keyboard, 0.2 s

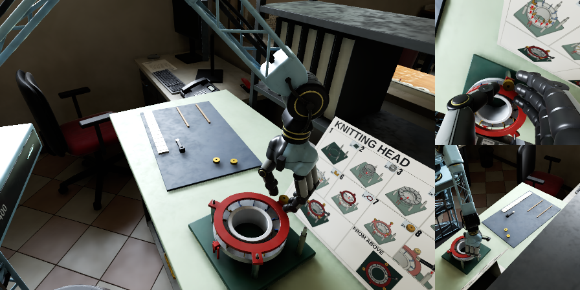R 174 506 508, 0 100 0, 79 0 -62, 30, tips 0 -28 176, 30 25 178, 0 26 178, -30 25 178. Base. Camera 632, 0 57 82, 100 0 0

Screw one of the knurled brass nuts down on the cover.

> a1 s1 q22
